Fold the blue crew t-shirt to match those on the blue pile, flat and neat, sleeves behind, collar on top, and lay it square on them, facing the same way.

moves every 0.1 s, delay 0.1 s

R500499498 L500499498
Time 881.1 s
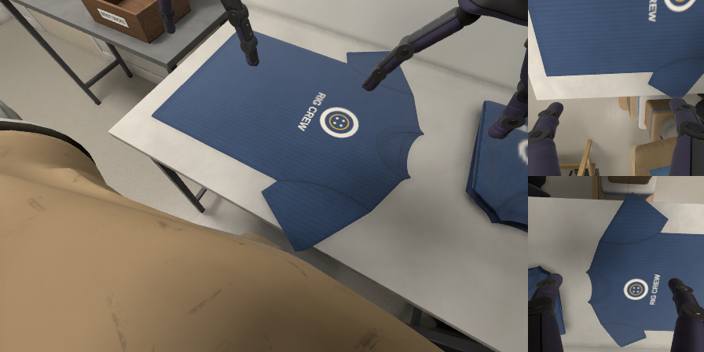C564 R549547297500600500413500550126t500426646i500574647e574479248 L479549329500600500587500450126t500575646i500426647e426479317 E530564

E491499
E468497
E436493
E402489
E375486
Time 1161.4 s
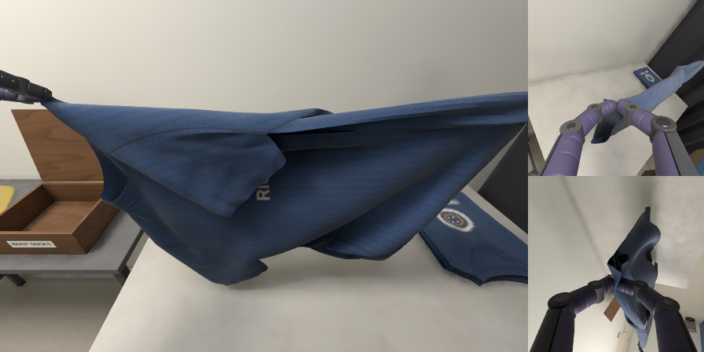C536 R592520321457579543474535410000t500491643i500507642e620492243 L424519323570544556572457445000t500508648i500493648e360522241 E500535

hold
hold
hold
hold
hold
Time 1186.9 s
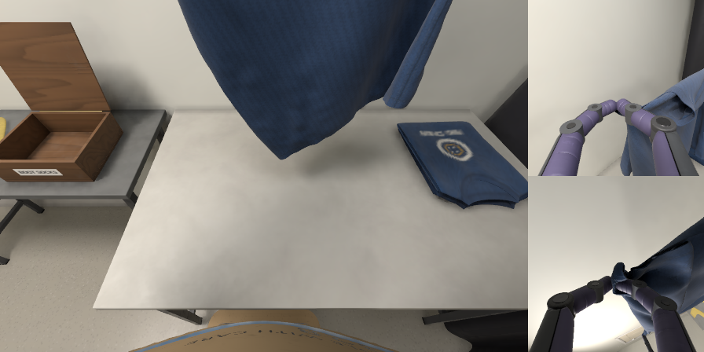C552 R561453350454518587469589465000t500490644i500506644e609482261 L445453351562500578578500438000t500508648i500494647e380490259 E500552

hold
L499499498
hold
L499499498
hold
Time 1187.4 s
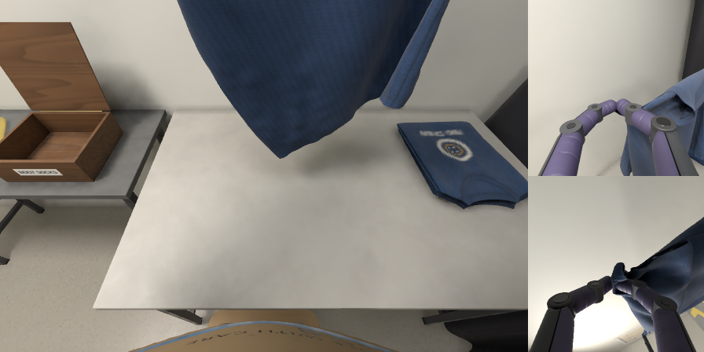C552 R561453350454518587469589465000t500490644i500506644e610483260 L444453351562500578578500438000t500508648i500494647e380490259 E500552

hold
hold
hold
hold
hold
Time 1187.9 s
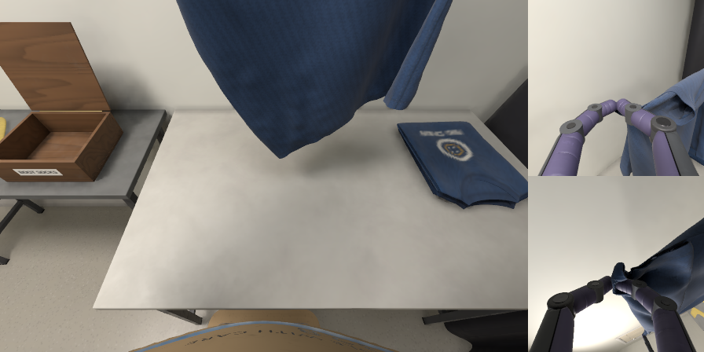C552 R561453350454518587469589465000t500490644i500506644e610483260 L444453351562500578578500438000t500508648i500494647e380490259 E500552

hold
hold
E500490
E500465
E500433
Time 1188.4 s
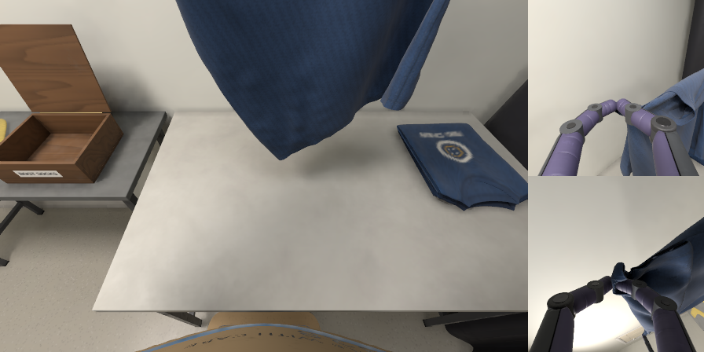C551 R561453349454518587469589465000t500490644i500506644e610483260 L444453351562500578578500438000t500508648i500494647e380491259 E500550

E500408
E500401
E500416
E500445
hold
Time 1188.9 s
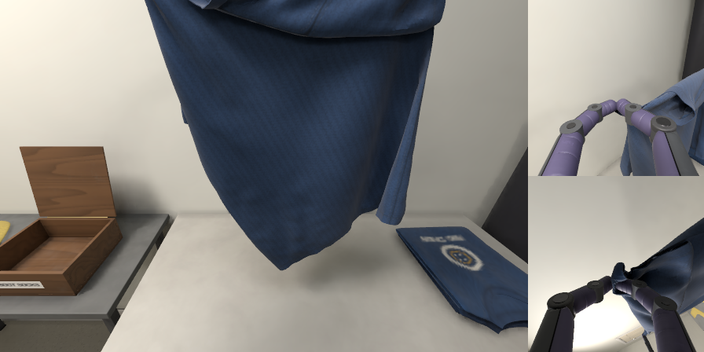C526 R561463345454518587469589465000t500490644i500506644e610493256 L444463346563500578578500437000t500508648i500494647e380501255 E500525

hold
hold
hold
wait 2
R501503494499500500500 L500503494499500500500
R501508489497500500500 L500508489498501500500
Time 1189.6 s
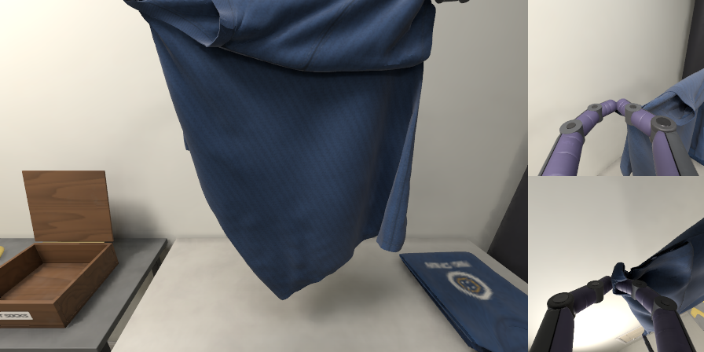C522 R561465345454518587469589465000t500490644i500506644e610495255 L444465346563500578578500437000t500508648i500494647e380502254 E500522

R500510486496500500500 L500510486497501500500
R500510486496500500500 L499511485496501500500
R501511486495500500500 L500511485496501500500
R500512485495500500500 L500512486496501500500
R500513484495500500500 L500512485496502500500
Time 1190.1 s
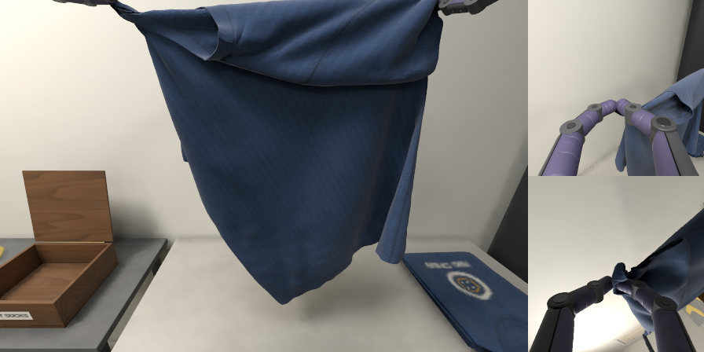C522 R561471339454524586469586460000t500490644i500507644e613496253 L444471340564504577577496437000t500508648i500494647e376505251 E500522

R500513484494500500500 L499513484496502500500
R500514483494500500500 L499514483496502500500
R500514483494500499500e505500492 L500514483496502500500
R501514482494500499500e505500489 L500514482496501501500
R501515481493500500500e506500489 L500515481495501501500
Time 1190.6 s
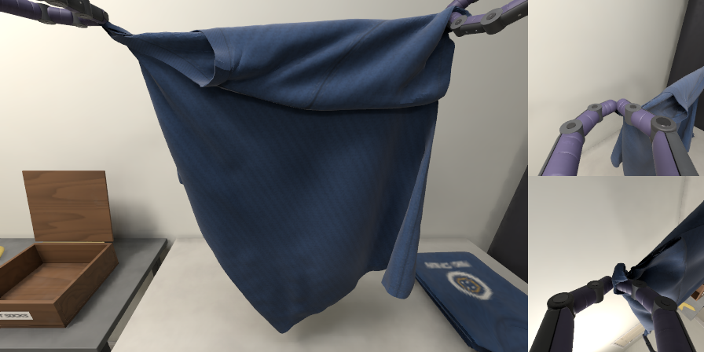C522 R561479331455532583469582451000t500490644i500507644e616498250 L444479332566509575575491435000t500508648i500494647e371510248 E500522

R501516481493500500500e506502492 L500516481495502500500
R500516484494499500500e505502496 L500516484495502500500
R500518496494500499500 L500517496495501500500
R501519509494500498500 L500516509496500501500
R501520519495500498500e496499507 L499517518497499501500
